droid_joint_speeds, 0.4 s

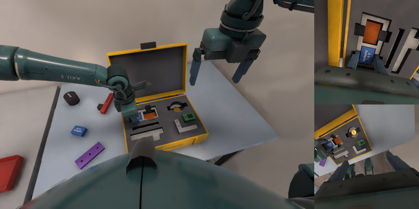R joints 112 50 -92 118 -70 97 -111, 374 -183 273, 0 0 -100, 0 -100 0, 110. L joints 96 26 -116 105 -90 59 -2, 419 59 52, 2 -12 -99, -98 -19 0, 40. Torso joints 433. Base. Head -5 50. Camera 106 -6 506, 63 -5 -77, -8 -100 0

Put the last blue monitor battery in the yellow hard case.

[0.00, 0.00, 0.00, 0.00, 0.00, 0.00, 0.00, 0.00, 0.05, 0.02, 0.04, 0.03, 0.05, 0.05, -0.01, 0.63, 0.000, 0.000, 0.000, 0.000, 0.00, 0.00]
